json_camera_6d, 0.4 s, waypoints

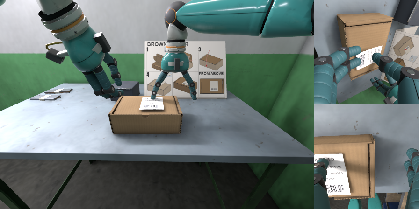R 60 -34 448, 2 89 46, 100 -2 0, 126, tips 0 -75 146, 12 74 146, -12 74 147. L -109 -49 329, 22 52 82, -1 -84 54, 18, tips 0 18 145, 12 -17 146, -12 -17 147. Base. Camera 268, 0 -89 -46
{"right": {"position": [0.060, -0.034, 0.448], "rotation": [-0.012, -0.464, 0.886, 1.000, -0.021, 0.002], "gripper": 0.126, "thumb": [0.000, -0.075, 0.146], "index": [0.012, 0.074, 0.146], "middle": [-0.012, 0.074, 0.147]}, "left": {"position": [-0.109, -0.049, 0.329], "rotation": [-0.976, 0.127, 0.178, -0.012, -0.844, 0.536], "gripper": 0.018, "thumb": [0.000, 0.018, 0.145], "index": [0.012, -0.017, 0.146], "middle": [-0.012, -0.017, 0.147]}, "base": [0.000, 0.000, 0.000]}

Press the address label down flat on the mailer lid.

{"right": {"position": [0.062, -0.027, 0.451], "rotation": [-0.005, -0.459, 0.889, 0.999, -0.050, -0.020], "gripper": 0.118, "thumb": [0.000, -0.070, 0.147], "index": [0.012, 0.074, 0.146], "middle": [-0.012, 0.074, 0.146]}, "left": {"position": [-0.185, -0.087, 0.334], "rotation": [-0.944, 0.216, 0.249, -0.010, -0.773, 0.635], "gripper": 0.018, "thumb": [0.000, 0.018, 0.145], "index": [0.012, -0.018, 0.146], "middle": [-0.012, -0.017, 0.147]}, "base": [0.000, 0.000, 0.000]}
